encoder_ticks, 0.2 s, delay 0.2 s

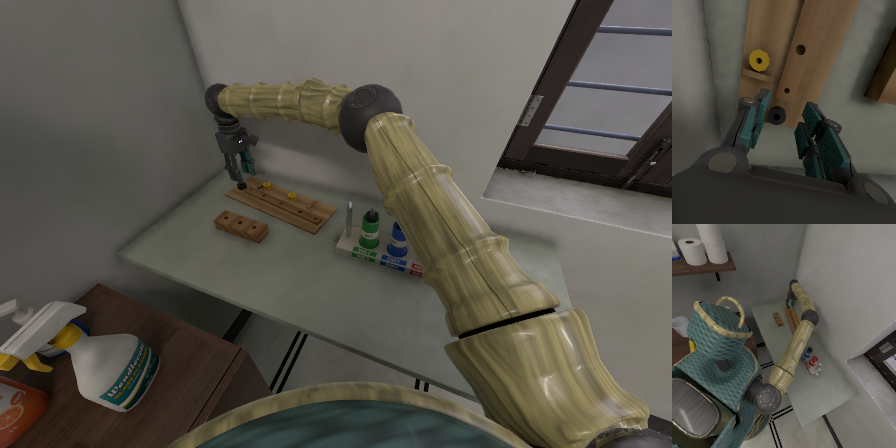R joints 104 0 63 49 -61 -81 -2, 945 111 977, -1 0 -100, -71 70 1, 44. Torso joints 611. Base. Head -13 44. Camera 131 -19 1464, 70 -17 -69, -23 -97 0
3237,2050,2765,2607,1358,1128,2020,44,611,0,0,2048,1895,2543

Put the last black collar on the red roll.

3208,2003,2758,2518,1358,1123,1988,44,611,0,0,2048,1895,2543
